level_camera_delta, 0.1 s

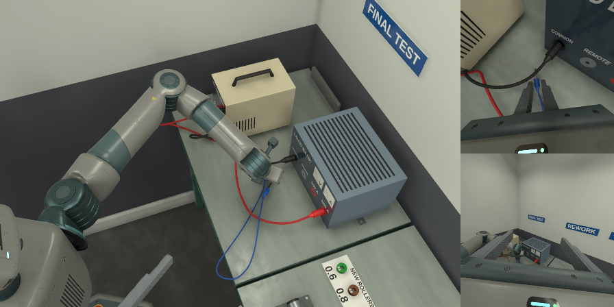R -55 668 223, 56 7 83, 82 6 -56, 128. L 110 1234 799, 20 89 42, 90 0 -43, 22. Base. Camera 1250, -1 81 59, 100 1 0

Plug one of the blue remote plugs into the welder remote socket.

R500500500 L500501501500500500478
